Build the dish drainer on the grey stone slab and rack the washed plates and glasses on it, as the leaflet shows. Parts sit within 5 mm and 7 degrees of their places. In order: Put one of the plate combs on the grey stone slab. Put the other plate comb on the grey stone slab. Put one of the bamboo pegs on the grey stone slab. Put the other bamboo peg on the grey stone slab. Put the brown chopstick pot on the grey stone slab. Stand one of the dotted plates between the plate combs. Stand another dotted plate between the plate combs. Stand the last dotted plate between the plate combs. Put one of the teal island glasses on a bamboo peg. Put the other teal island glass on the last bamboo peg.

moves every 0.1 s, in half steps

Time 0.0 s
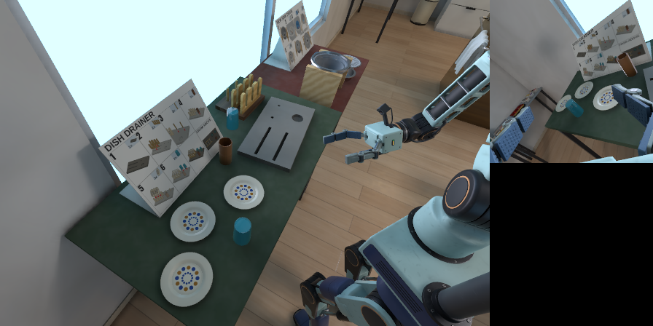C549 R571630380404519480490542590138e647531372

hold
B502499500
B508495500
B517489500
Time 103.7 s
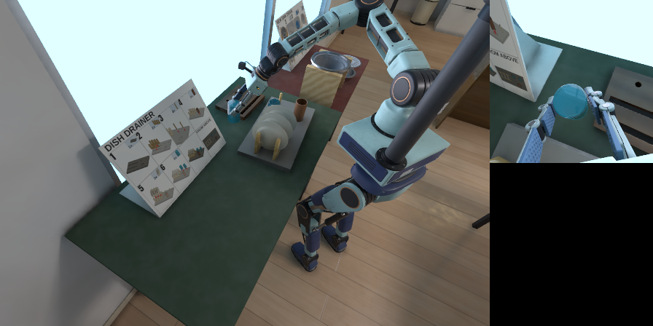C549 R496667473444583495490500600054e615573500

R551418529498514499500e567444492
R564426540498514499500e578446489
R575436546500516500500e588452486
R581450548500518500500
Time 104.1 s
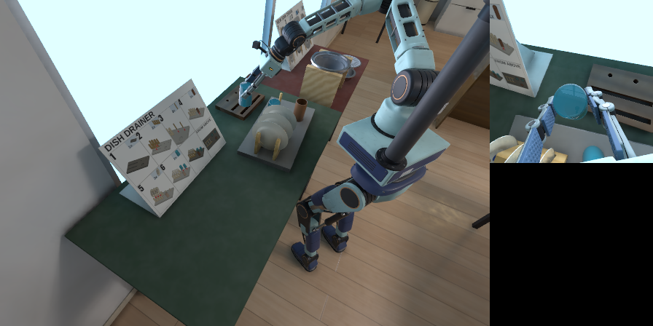C549 R510648482444583502503500600054e632561497

R585460549498518499500
R588466550498518499500
R590472553498518499500e592482473
R591480554501516498500e590494474
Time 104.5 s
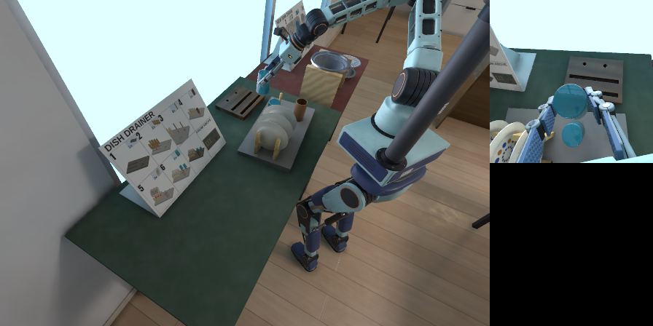C549 R529639493444582509517501599054e653554492

R591492554501516498500
R586508550498514499500
R572530542498512499500
R549544530500510500500
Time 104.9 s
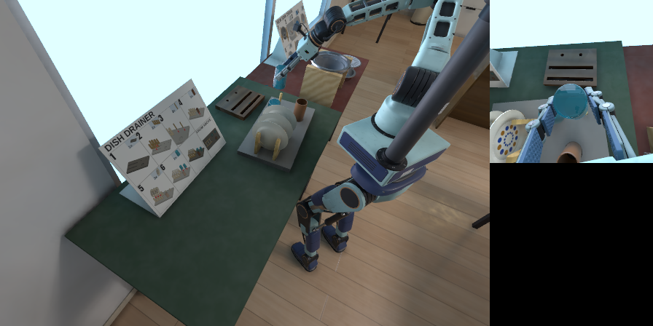C549 R546640503445583514526501597054e669555486

R526550516500506500500
R511536506
R502516501501502498500
hold
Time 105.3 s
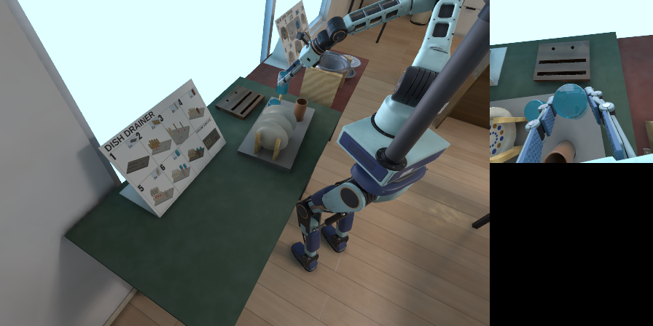C549 R551649506446583516530501595054e670556487

R500498500
hold
hold
hold
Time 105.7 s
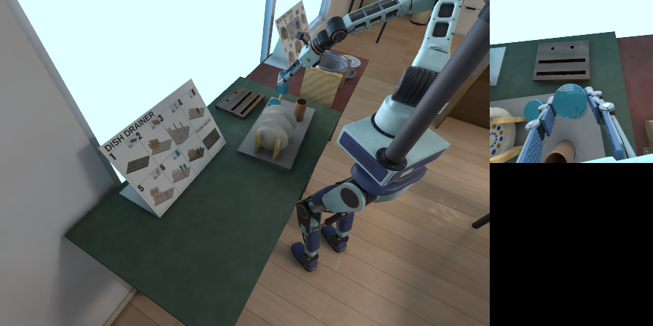C549 R551649506446583516530501595054e670556487

R500520500502498501500e501516509
R498542499502496501500e496528518
R498556499e490534522
R500560500e489538524
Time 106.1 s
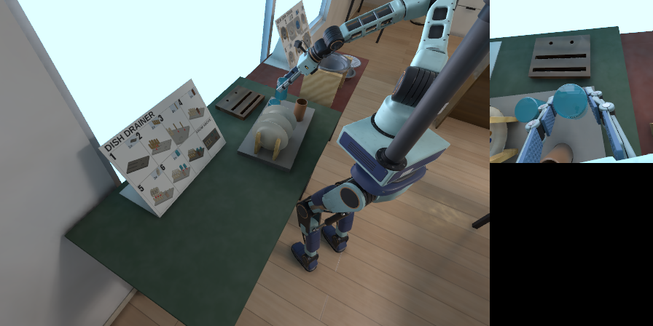C549 R551659506446583516528500596054e669561490

R501554498e493538521
R500544500e497534516
R500532500e498528512
R502522501
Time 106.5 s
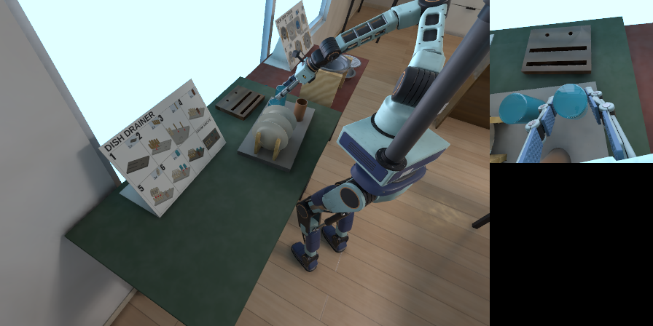C549 R551668506446583516528500596054e668569494

R502516501
R500512500
R500506500
hold
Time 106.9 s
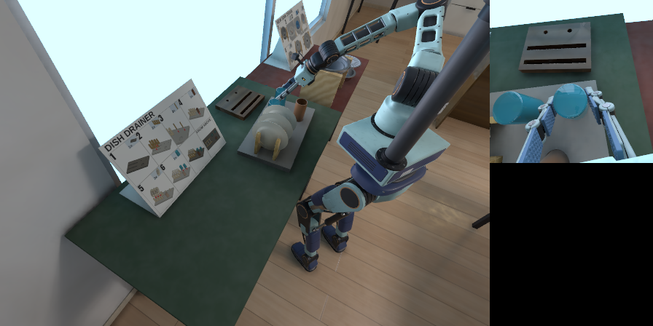C549 R551671506446583516528500596054e667572495

hold
R500498500500500500522
hold
R500500500
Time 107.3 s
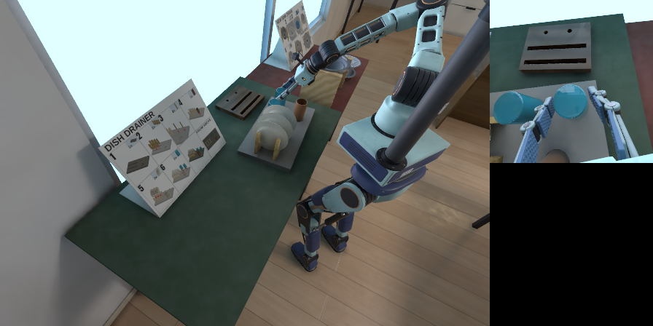C549 R551670506446583516528500596072e667571495

hold
hold
hold
R503478499
R505456498
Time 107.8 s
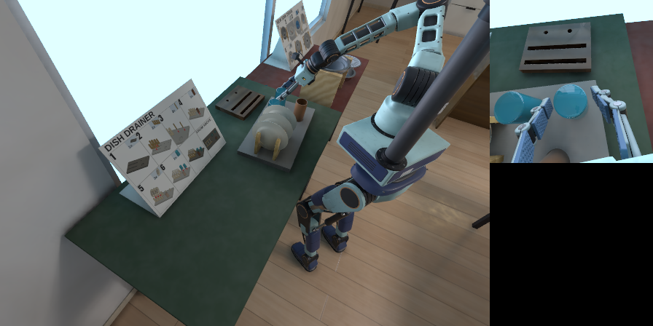C549 R551669506446583516529500596076e668570494

R508438496e509446474
R508426496e514442467
R512414496e519442458
R517406495e529448453
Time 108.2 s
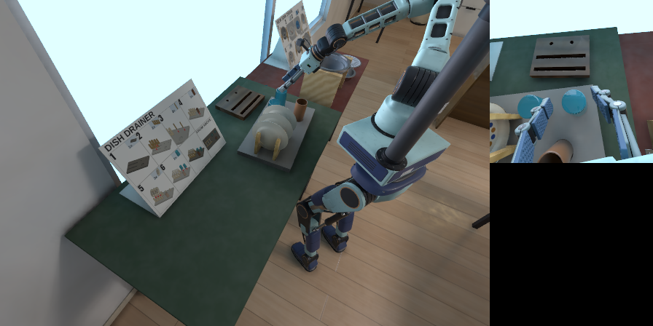C549 R553652505446583516529500596076e671557487

R526418492e540464453
R531438490e544482458
R529466491e535496472
R519490494e522502486
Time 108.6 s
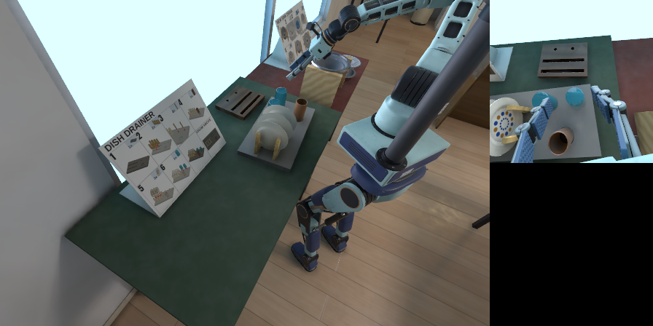C549 R559638503446582516529500596076e679551477

R509502499e510504495
Re502504501
hold
hold
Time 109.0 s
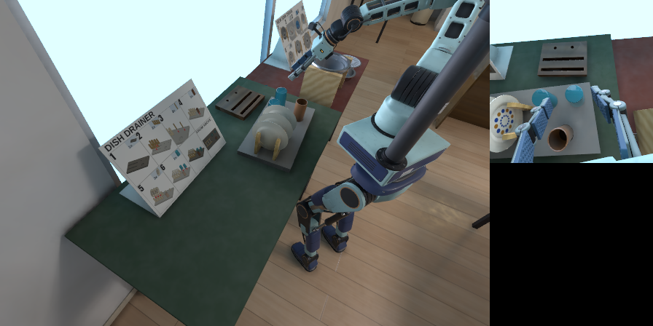C549 R560638503446582516528500596076e681551477

hold
hold
hold
hold
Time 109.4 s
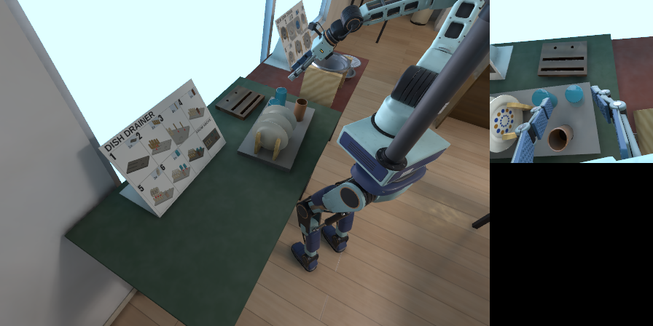C549 R560638503446582516528500596076e681552477

hold
hold
hold
hold
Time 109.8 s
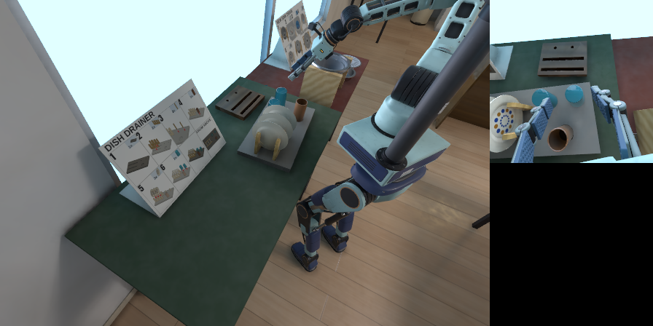C549 R560638503446582516528500596076e681552477

done
